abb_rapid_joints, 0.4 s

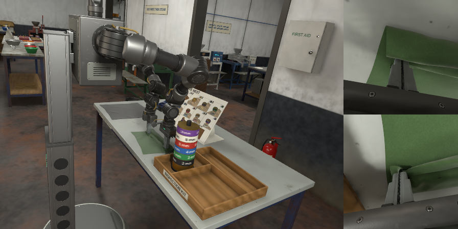R joints 81 6 -137 95 -43 -13 -6, 419 -119 30, 0 0 -100, -6 100 0, 2. L joints 70 11 -118 94 -60 -22 -4, 402 99 25, 0 0 -100, 6 -100 0, 2. Torso joints 885. Base. Camera -175 -1183 654, 47 82 -34, 88 -45 12
T_ROB_R: MoveAbsJ [80.7,5.8,-136.9,95.5,-42.9,-13.3,-5.6], vmax, fine, tool0;
T_ROB_R: g_MoveTo 1.8;
T_ROB_L: MoveAbsJ [69.7,10.8,-117.6,94.0,-59.7,-21.8,-4.4], vmax, fine, tool0;
T_ROB_L: g_MoveTo 1.7;
Set_torso [884.6];
Set_base [0.0,0.0,0.0];

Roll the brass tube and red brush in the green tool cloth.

T_ROB_R: MoveAbsJ [80.8,5.9,-137.1,95.9,-42.8,-13.4,-5.8], vmax, fine, tool0;
T_ROB_R: g_MoveTo 11.8;
T_ROB_L: MoveAbsJ [69.6,10.8,-117.6,94.5,-59.6,-22.6,-3.9], vmax, fine, tool0;
T_ROB_L: g_MoveTo 11.7;
